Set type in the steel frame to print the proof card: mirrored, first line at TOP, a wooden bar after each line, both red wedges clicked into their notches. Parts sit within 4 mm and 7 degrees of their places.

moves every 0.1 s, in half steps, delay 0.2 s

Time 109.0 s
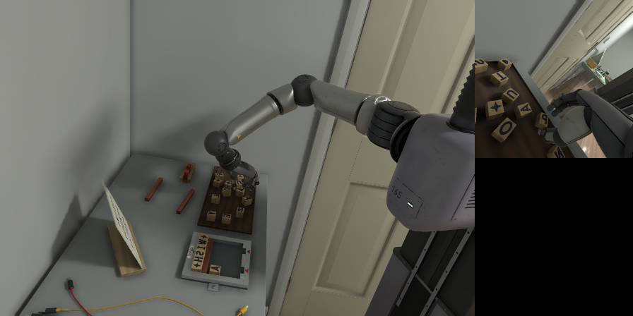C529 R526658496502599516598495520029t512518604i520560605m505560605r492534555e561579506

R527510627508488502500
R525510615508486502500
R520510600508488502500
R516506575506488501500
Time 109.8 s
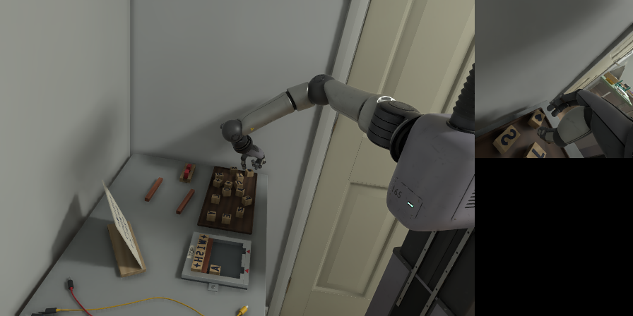C529 R534662534497597523594495533029t512518604i520560605m505560605r492534555e575580515

R502498501
hold
hold
hold
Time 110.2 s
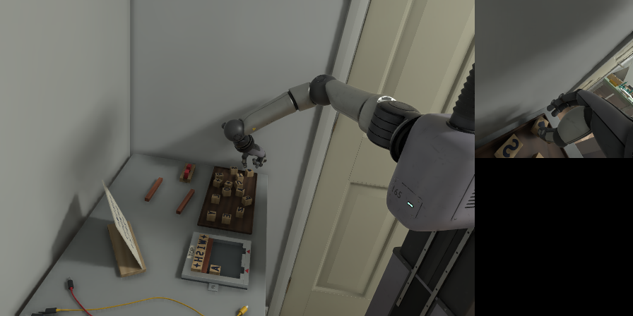C529 R535662536496597524594495535029t512518604i520560605m505560605r492534555e576580515

hold
R499498497
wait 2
R499506497500494500500
R500516496500488500500
R500522496500488500500
R499524497500490500500
R499522497
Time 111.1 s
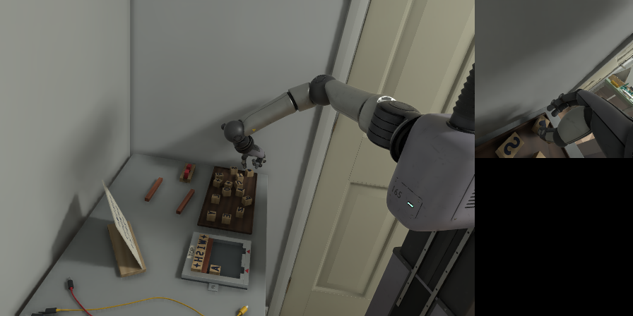C529 R534663536495597524593495536029t512518604i520560605m505560605r492534555e575580515

R501518498
R501510498500500500500
hold
R501500498
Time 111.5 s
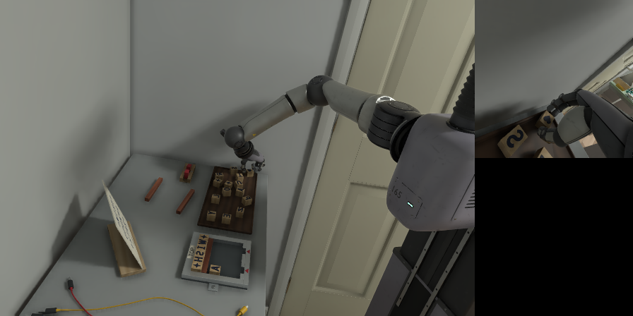C529 R534667536494597524591495541029t512518604i520560605m505560605r492534555e573581514

Rt500503500i500495500m500495500
Rt500504500
Ri500494500m500495500
Rt500504501i500494500m500494500
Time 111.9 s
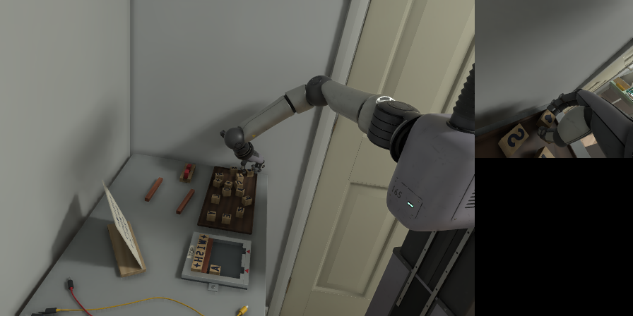C529 R534668536494597524591495541027t512519604i520559605m505559605r492534555e573581514

Rt500501500i499498499m500498499
Rt501506499i499497499m500497499r500500499
Rt501510497m500498498r500500497
R501492498
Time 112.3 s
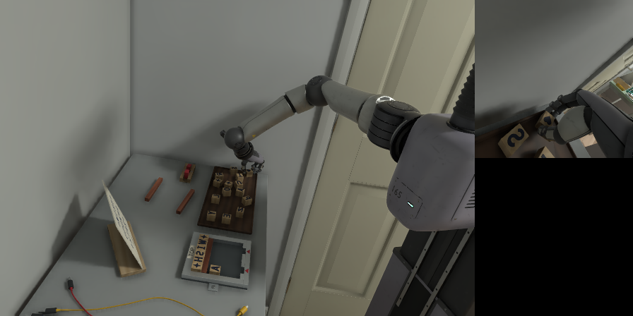C529 R534668536494597524591495541021t512520605i520554606m505554606r492534555e573581514

R501482498t501510498i499495499m500495499
R501468498i499494498r500500498
R499458497t500508498m500494498r500500498
R500456493500502500500
